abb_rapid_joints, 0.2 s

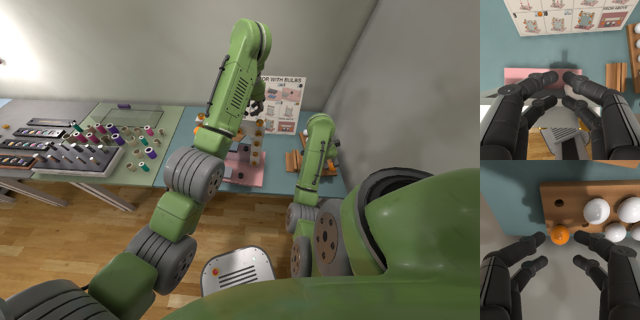R joints 29 -6 41 93 87 149 86, 388 -508 885, -7 -51 -86, 98 -21 4, 35, tips 18 -25 147, 18 25 147, -18 25 147, -18 -25 147. L joints -40 45 61 19 126 133 -127, 572 -193 1090, 31 -15 -94, -43 -90 0, 4, tips 19 10 146, 18 -10 146, -18 -11 147, -18 11 146. Torso joints 634. Base. Camera 103 -22 1470, 55 -15 -82, -27 -96 0
T_ROB_R: MoveAbsJ [29.1,-5.6,41.4,93.4,86.9,149.4,85.6], vmax, fine, tool0;
T_ROB_R: g_MoveTo 34.5;
T_ROB_R: Set_thumb [18.0,-25.2,146.9];
T_ROB_R: Set_index [18.4,25.4,146.8];
T_ROB_R: Set_middle [-18.4,25.3,147.0];
T_ROB_R: Set_ring [-18.4,-25.1,146.6];
T_ROB_L: MoveAbsJ [-40.4,44.7,61.2,19.1,125.6,133.3,-126.7], vmax, fine, tool0;
T_ROB_L: g_MoveTo 4.4;
T_ROB_L: Set_thumb [18.5,10.3,146.3];
T_ROB_L: Set_index [18.4,-10.2,146.3];
T_ROB_L: Set_middle [-18.4,-10.6,147.0];
T_ROB_L: Set_ring [-18.4,10.5,146.4];
Set_torso [633.7];
Set_base [0.0,0.0,0.0];

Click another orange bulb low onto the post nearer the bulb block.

T_ROB_R: MoveAbsJ [33.0,-1.4,38.6,89.7,90.5,148.2,85.3], vmax, fine, tool0;
T_ROB_R: g_MoveTo 34.4;
T_ROB_R: Set_thumb [18.0,-25.0,146.9];
T_ROB_R: Set_index [18.4,25.5,146.7];
T_ROB_R: Set_middle [-18.4,25.2,147.0];
T_ROB_R: Set_ring [-18.4,-25.6,146.5];
T_ROB_L: MoveAbsJ [-40.4,44.6,61.5,19.1,125.5,133.5,-126.9], vmax, fine, tool0;
T_ROB_L: g_MoveTo 4.6;
T_ROB_L: Set_index [18.4,-10.4,146.0];
T_ROB_L: Set_middle [-18.4,-11.4,146.6];
T_ROB_L: Set_ring [-18.4,11.0,147.0];
Set_base [0.2,-0.1,0.0];
